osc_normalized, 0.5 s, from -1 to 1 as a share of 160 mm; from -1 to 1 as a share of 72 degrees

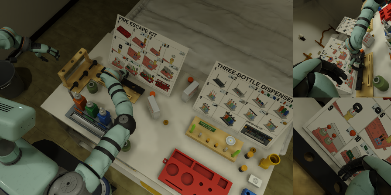R 677 0 29, 0 0 -100, 100 0 0, 47, tips 12 10 104, 20 69 105, 5 69 105. L 489 246 265, 14 -16 -98, -63 75 -21, 40, tips 13 -13 105, 20 -66 106, 5 -66 106. Base. Camera 159 -490 1192, 38 24 -89, 54 -84 0

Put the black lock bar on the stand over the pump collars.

[0.000, 0.000, 0.000, 0.000, 0.000, 0.000, 0.27, 0.000, 0.028, 0.000, 0.000, -0.044, 0.000, 0.000, -0.045, 0.000, 0.000, 0.000, 0.000, 0.000, 0.000, 0.000, 0.02, 0.000, 0.000, 0.000, 0.000, 0.000, 0.000, 0.000, 0.000, 0.000, 0.000, 0.000, 0.000]
